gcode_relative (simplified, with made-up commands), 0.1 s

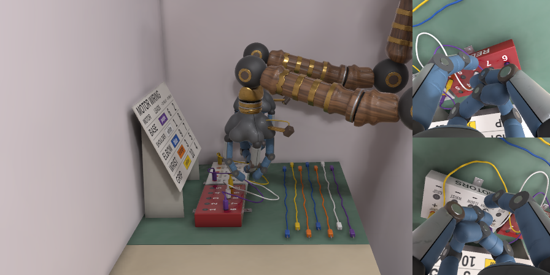R 611 -226 127, 7 11 -99, 35 93 13, 0, tips 0 11 161, 20 0 179, 0 -25 113, -20 -1 179. L 612 66 127, 7 -11 -99, -36 93 -13, 0, tips 0 -11 161, 20 1 179, 0 25 113, -19 0 178. Base. Camera 522 1474 600, 14 -96 -25, -99 -12 -6

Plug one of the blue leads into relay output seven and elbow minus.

T1 G91 G1 X-6.2 Y-6.2 Z0.9 A-1.2 B0.8 C3.5 S0.0
T2 G91 G1 X-5.7 Y7.2 Z0.7 A1.3 B0.6 C-3.5 S0.5
T2 M100 (thumb) 0.0 0.4 0.9
